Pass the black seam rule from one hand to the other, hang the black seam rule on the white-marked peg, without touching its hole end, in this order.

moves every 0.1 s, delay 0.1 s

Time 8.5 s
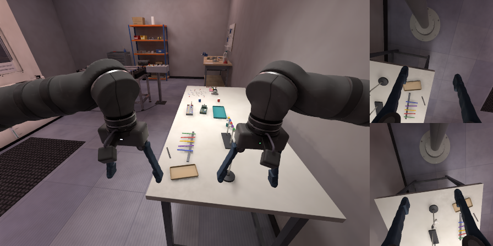C530 R546586318500600500400500509124e624532292 L469586320500600500400500509124e388538306

hold
R500500500500501500500 L500501502500498500500
R499500501500502500500 L501501506500496500500
R498501503499504501500 L502503514500490500500
R497502504499506502500 L503505522500485500500
R496502506498508502500 L503507529500479500500
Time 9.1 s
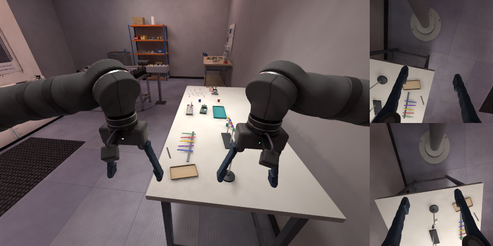C530 R545587319499600499401499512124e624533293 L469587323500600500400500500124e389538307

R496502506498510503500 L503508533500476500500
R496502507498511503500 L504509535500475500500
R496503506498511503500 L504510535501474499500
R496502507498511503500 L504510535501474499500
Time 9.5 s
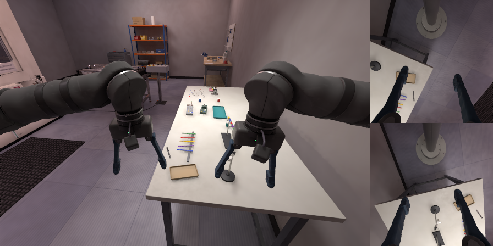C530 R544587320496600497403497523124e624535294 L470590334500600499403500474124e392540309

R495502506498511503460 L504510535501474499460
R495502507498511503460 L504510535501474499460
R495502507498510502460 L504510534501474499460
R495503507498510502460 L504511534501474499500
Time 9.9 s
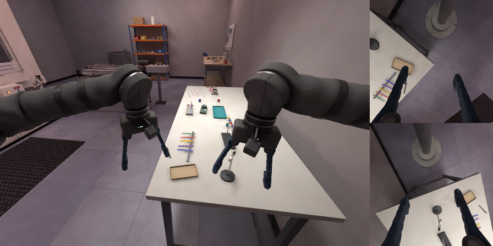C530 R543588322493600496406495534108e624537295 L471592343501600500413501450123e395543312

R495503506498510502460 L504511533501474499460
R496503506498511503460 L504511533501473499460
R496502506498511503460 L504511532501474499460
R496502507498510503460 L504511532501474498460
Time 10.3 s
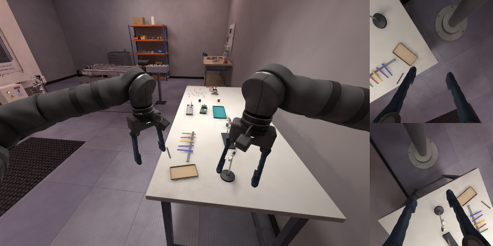C530 R541589324490599494411493546052e623539296 L472596355502600501434502425075e399546315

R496502507498510503470 L504511532502474498460e512514508
R496502506498510503500 L504511531502474498481e512515508
R495502506498510503500 L503511531502474499500
R496502506498510502500 L503512530501474498500
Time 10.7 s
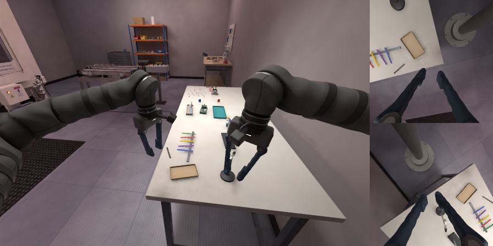C530 R540589326486599493416492554022e623541297 L473599364504600502454504411030e402550318

R495502506498510502500 L503512529501474498500
R496502507498510502500 L503513529501473498500
R496502507498510503500 L503512528502474498500
R496502507498510503500 L504512528502474498500
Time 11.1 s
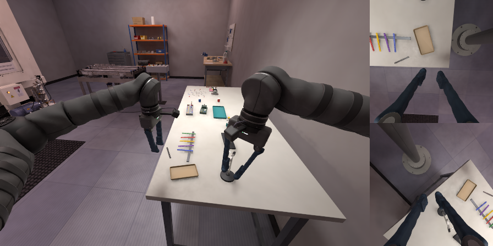C530 R538590328483598493423492563022e623543297 L474603373505600504482505402030e407553320

R496502506498510503500 L503512527502474498500
R495502506498510503500 L503513527502474498500
R496502506498510502500 L503513526502474498500
R496502505499508502500 L502511521502479498500
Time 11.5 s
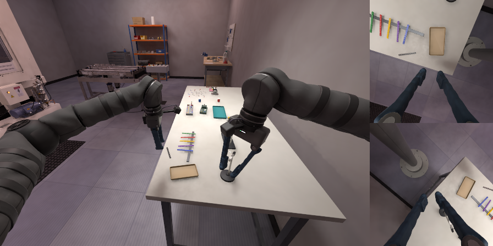C530 R537591330480598492431491571022e623545298 L475607382505600507510506401030e411557323

hold
hold
L501501502501498500500
hold
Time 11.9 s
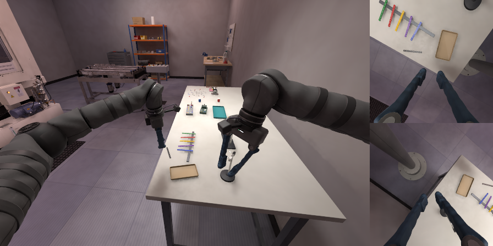C530 R536591331478597493435491575022e623546298 L475609386505599509525507403030e412558323

hold
R500500501500501500500 L500500501500499500500
R499500502499503501500 L501504507500492499500
R498501504499506501500 L501508514501484499500
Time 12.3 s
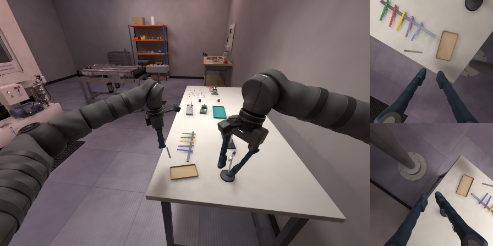C530 R536591331478597493435491576022e623546298 L475609386505599509526508404030e413558323

R497502505498508502500 L502511520501478498500e513513504
R496502506498509502500 L502513522502475498500
R496502506498509503500 L502513522502474497500
R496502506498509503500 L503514522502474498500
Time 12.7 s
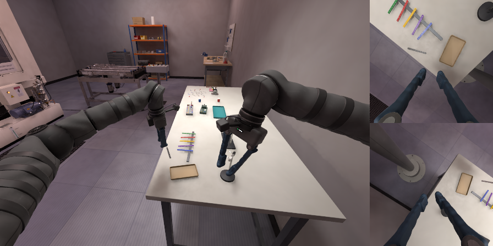C530 R535592333475597493443491582022e622548298 L476613393505599512550508414030e417562325

R496502506498510502500 L502514521502474498500
R496502506498510502500 L503514520503474498500
R496502506499510502500 L502514520503474497500
R496502506499509502500 L502514519503474497500e512507502
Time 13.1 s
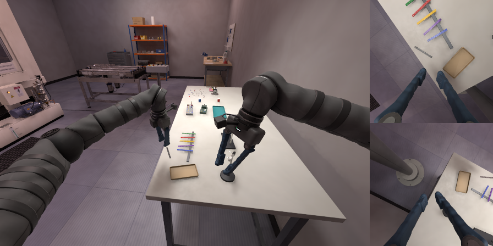C530 R534592335472596493451492587022e622550299 L476617399503599514570508429030e422566326

R496502506499509503500 L502514519503474497500e513505502
R496502506498509503500 L501514517503474498500
R496502506498509503500 L502514516503474498500e513503502
R496502506498509502500 L501514516503474498500e513503502
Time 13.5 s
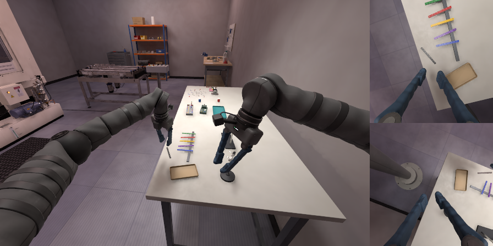C530 R532593337469595495460492591022e622552299 L477621405502598518588507453030e426567327

R496502506498509502500 L501514515503474497500
R496502506498509502500 L501514514503474497500
R496502506498510502500 L501515513503474497500e513503502
R496502506498510503500 L501515514503474498500
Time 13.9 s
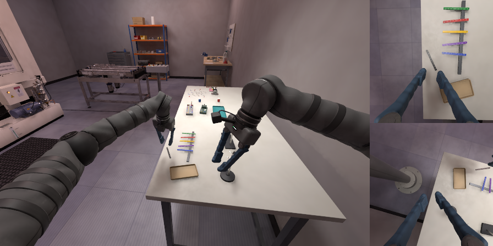C530 R531594339466594496471494595022e622554299 L477626410499598521598505483030e431569328

R496502507498510503500 L501516514503474498500
R495502508498511503500 L501518514504474498500e517503502
R494503509498513503500 L501523513504474497500e519506501
R493503511497516504500 L501527514504475497500
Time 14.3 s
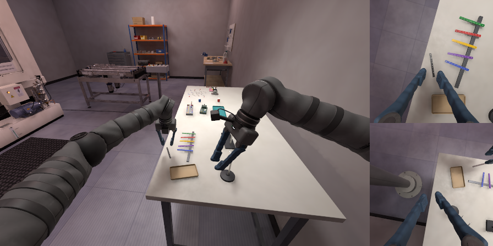C530 R530594341463593497481495598022e622556300 L477631414495597523600503508030e436569328

R493503512497519504500 L501532513503480498500
R492504513496519505500 L502535511502486499500
R493503511497516504500 L501530507
R495502508498512503500 L500521503501496500500
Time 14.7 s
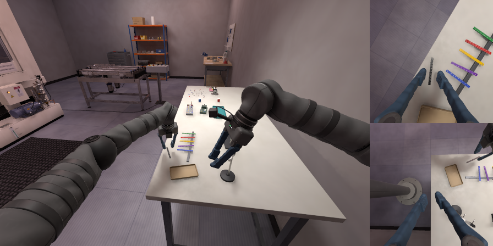C530 R527595345459591502502499600022e621559300 L478642418492597524595500530030e444574328

L500512501
R499501502
L500502501
hold
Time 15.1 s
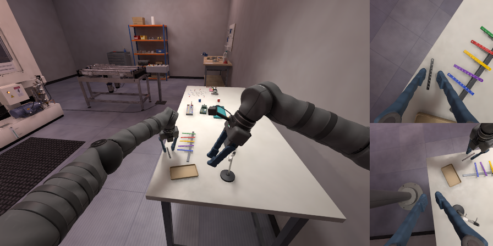C530 R526596346458591503508500600022e621560300 L478645418492597524595500532030e445575328

hold
hold
L500500500500500500477
L500501498499500500500
L501502495498500499500
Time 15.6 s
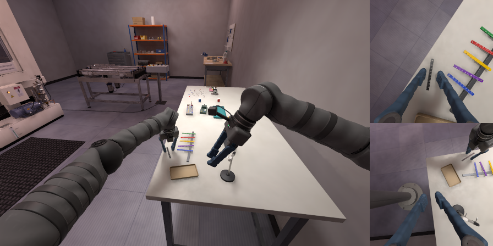C530 R526596346458591504508500600022e621560300 L478645418492597524595500532021e446575328

L501503493497500499500
L501504493497500499500
L501504493497500499500
L501504493497500499500
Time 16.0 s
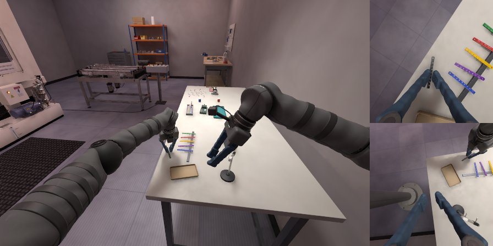C530 R526596346458591504508500600022e621560300 L478646416493597522595500532005e445576328

L501504492497500499500
L502504492497500499500
L502504493497501499500
L501504494497501499500
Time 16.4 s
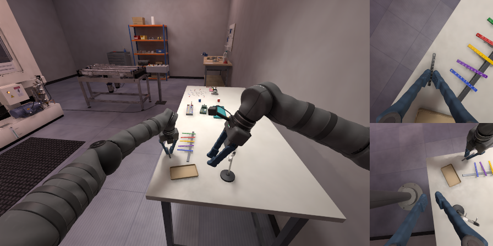C530 R526596346458591504508500600022e621560300 L479648413494598518595500531005e444576328

L501504496
hold
L501504499
L500504499
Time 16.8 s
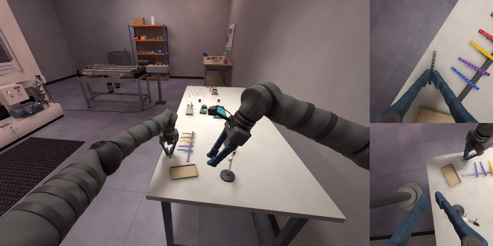C530 R526596346458591504508500600022e621560300 L479649413495598517595500531005e445577328

L500505500
L500504500
L500504500
L500504500
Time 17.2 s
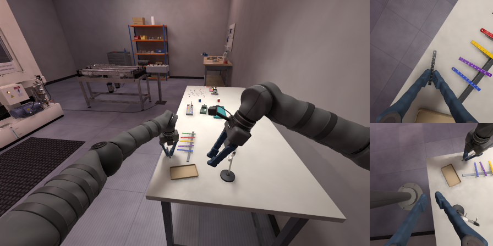C530 R526596346458591504508500600022e621560300 L479650413495598517595500531005e445577328

L500505500
L500500500
hold
hold
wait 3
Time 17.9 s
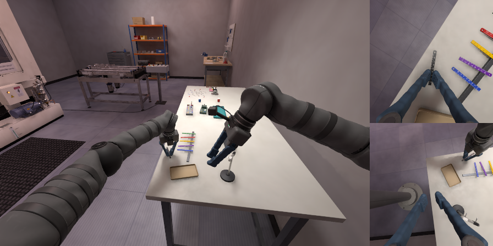C530 R526596346458591504508500600022e621560300 L479650413495598517595500531004e445577328

L499502500500499500500
L500504500499500500500
L501505497498504499500
L502505494496508499500
L503505491495512499500
L504505488494513499500
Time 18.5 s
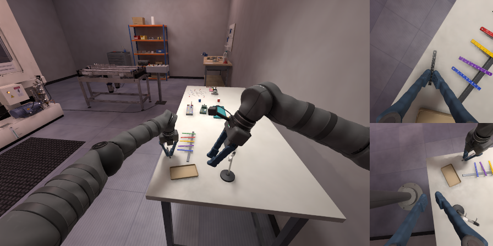C530 R526596346458591504508500600022e621560300 L479650412496599514597500525004e446577328

L504505487493514499500
L505505486493514499500
L505505487493514499500
L505505486493515499500
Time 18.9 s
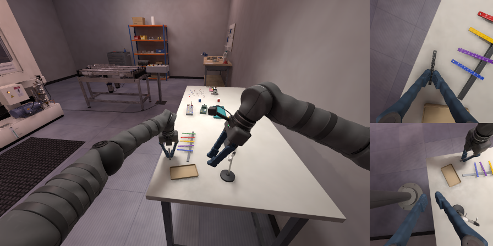C530 R526596346458591504508500600022e621560300 L480650409499600508599500512004e447576328

L505505486493515500500
L505505486494515500500
L505505486495514501500
L504506486497513500500
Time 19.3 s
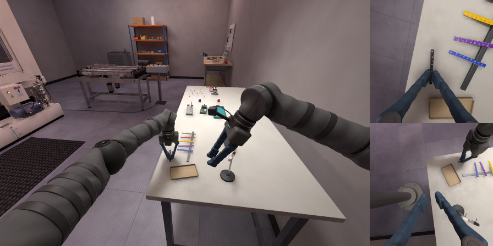C530 R526596346458591504508500600022e621560300 L482650405500600502600500494004e448575328

L503506489498510500500
hold
L501506495
hold
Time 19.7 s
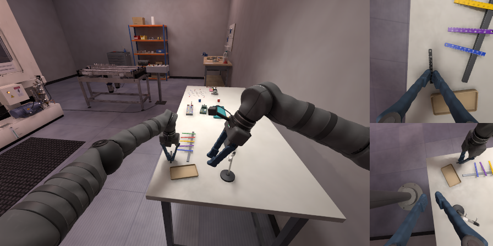C530 R526596346458591504508500600022e621560300 L483650403500600501599500486003e445576328

hold
hold
L500504499499495500500
L500503499499489500500
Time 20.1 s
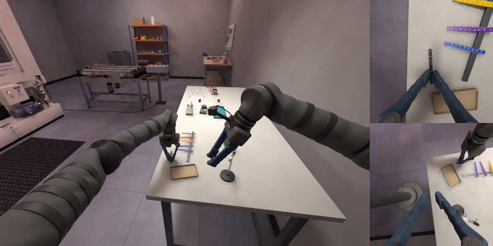C530 R526596346458591504508500600022e621560300 L483650402500600501599500486003e445576328

L499503500499484500500
L499503500499483500500
L499504500499487500500
L498505500499493500500
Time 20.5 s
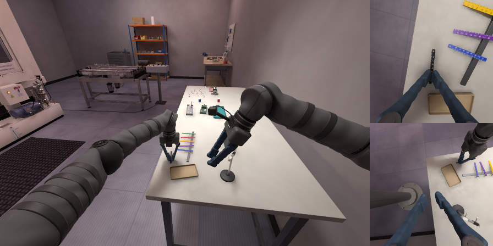C530 R526596346458591504508500600022e621560300 L483650402500600500600500503001e446576328

L494505500500504500500
L488505500500513500500
L483505501500520500500
L480505502500523500500
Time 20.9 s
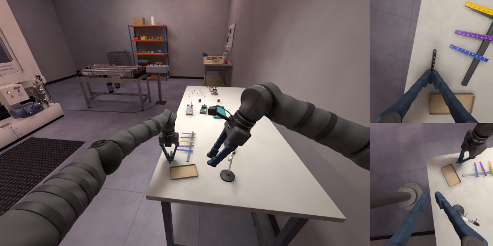C530 R526596346458591504508500600022e621560300 L480650402500600500600500494004e444576328

L479506503500525500500
L479506505500525500500
L479506506500525501500
L480506507500525501500
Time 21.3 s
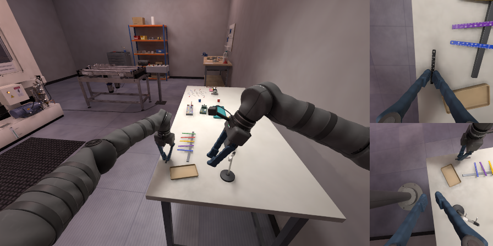C530 R526596346458591504508500600022e621560300 L474650404501600500594499465005e440575328

L481506508500525501500
L481506509500525501500
L481506511500525501500
L483506511501524501500
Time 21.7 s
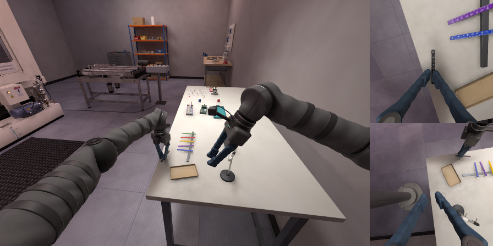C530 R526596346458591504508500600022e621560300 L470650406501600499583499444005e442574328

L487506509501517501500
L491506505501510501500
L495506503
hold
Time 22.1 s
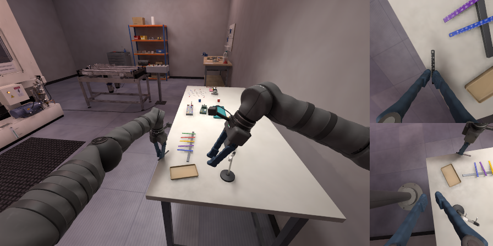C530 R526596346458591504508500600022e621560300 L467650408501600500573499432005e445573328

hold
hold
L498501500
L500497500500499501500
L502496499500493501500
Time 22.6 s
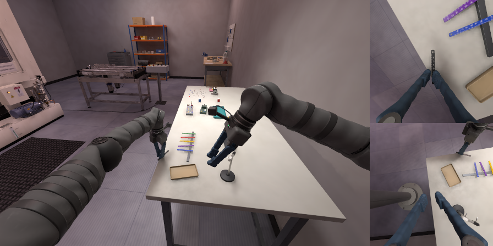C530 R526596346458591504508500600022e621560300 L467650408500600500573500432005e445573328

L505497499500486500500
L505500499500484500500
L503504499500485500500
L502506499
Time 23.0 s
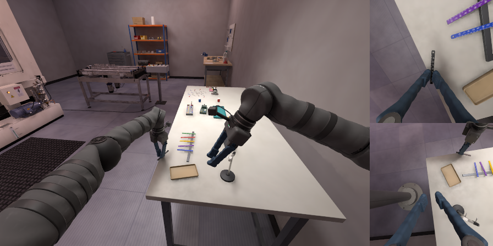C530 R526596346458591504508500600022e621560300 L468650408500600500583500444005e445573328

L501505500500496500500
L499504501500505500500
L497503502500514500500
L496503503500521500500
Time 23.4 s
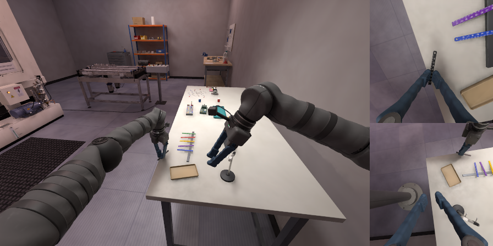C530 R526596346458591504508500600022e621560300 L468650408500600500582500443003e446573328

L495503503500524500500
L495504503500525500500
L495504502500525500500
L495504500500525500500
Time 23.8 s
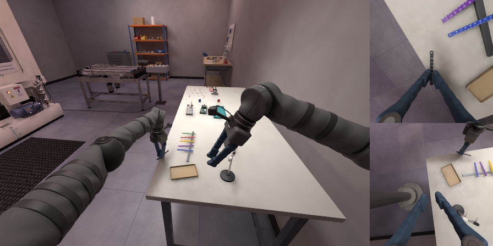C530 R526596346458591504508500600022e621560300 L467650409500600500567500426004e448573328

L495504499500525500500
L496504498500525500500
L497504498500525501500
L498504498500525501500
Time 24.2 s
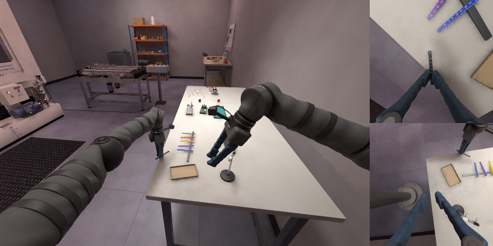C530 R526596346458591504508500600022e621560300 L466650408500600500545500411003e445573328

L498504498500526500500
L498504498500526500500
L498504498500524500500
L499502498500518500500
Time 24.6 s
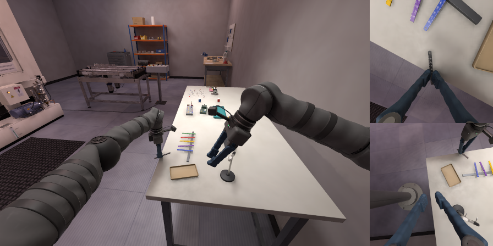C530 R526596346458591504508500600022e621560300 L465650408500600500519500402003e443573328

L500500499499510500518
L500497499
L499494499
L496493499500500497500
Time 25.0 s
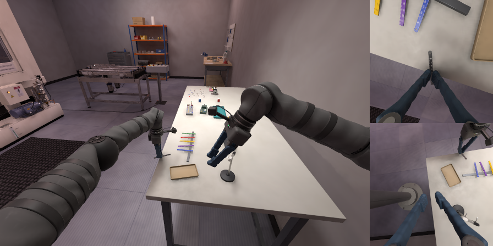C530 R526596346458591504508500600022e621560300 L465650408500600500508500400009e443572328

L492493498501499492500
L488494498502497486500e451507495
L486495497502496481500
L487496498502495478500
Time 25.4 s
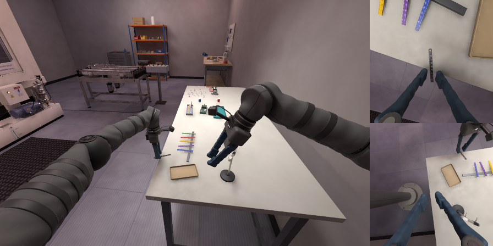C530 R526596346458591504508500600022e621560300 L463648407508600501509500400024e430573327

L489497498502495478500
L493499499502496480500
L497499500502497484500
L499500500501498489500
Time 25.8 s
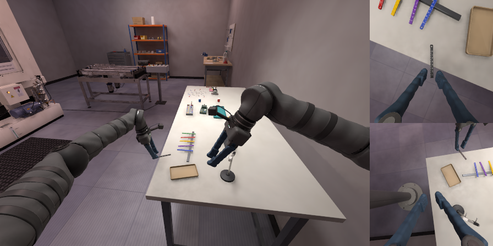C530 R526596346458591504508500600022e621560300 L460647407532595505515500401024e418578323

hold
hold
hold
hold
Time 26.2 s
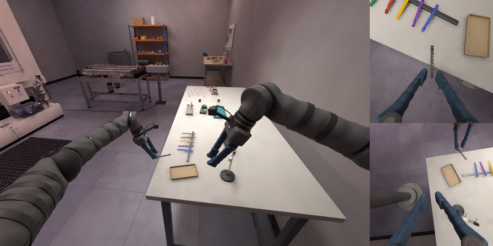C530 R526596346458591504508500600022e621560300 L460647407537593506516500401024e416579322

L499502499500497500494
L499503498500495500500
L498506498500490500500
L499509498500487500500
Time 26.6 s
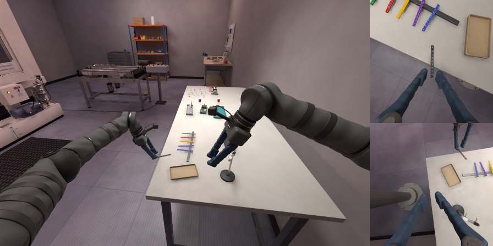C530 R526596346458591504508500600022e621560300 L459648406537593507519500402023e414580321

L499511498500488500500
L499511499
L499509499
L500507500
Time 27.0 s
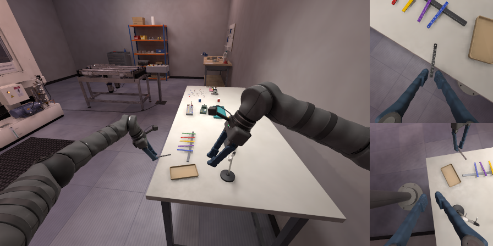C530 R526596346458591504508500600022e621560300 L459651406536593511530500405018e411583319

hold
L500502500
hold
L500500500500500500482
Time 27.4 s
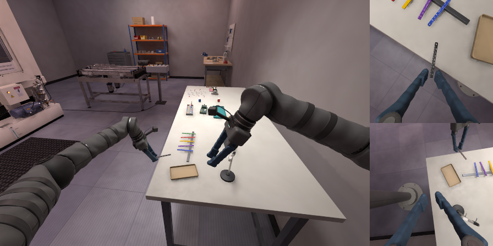C530 R526596346458591504508500600022e621560300 L459652406536593511530500405018e411583319

L500500500
hold
hold
hold
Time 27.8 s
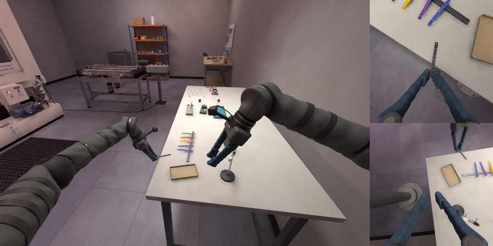C530 R526596346458591504508500600022e621560300 L459652406536593511530500405008e411583319

hold
R494499505 L500496500
R486497511 L500492499
R472494522 L501483498
R460492531 L503475496500502498500
R450492539 L508467491500504495500
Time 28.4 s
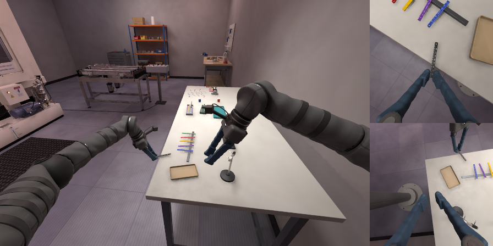C530 R521595350458591503508500600022e614558305 L459649405536593511531500405008e409581319

R444493543 L513462485500507491500
R442497544 L521459476501509487500
R444502543 L528457467501511484500
R451509538501500501500 L536460458501513482500
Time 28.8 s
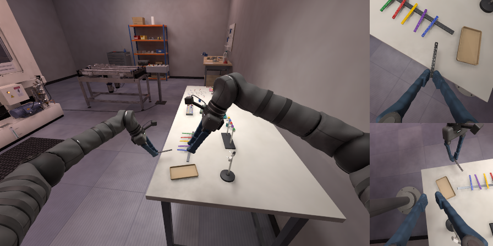C530 R504593363458591502508501600022e594555314 L464637401545589510524499403008e402579316

R459515531 L542464451501514481500
R470522523 L546471446501514481500
R478526516 L546477445501514481500e483524481
R486531511502501501500 L539484453501514481500
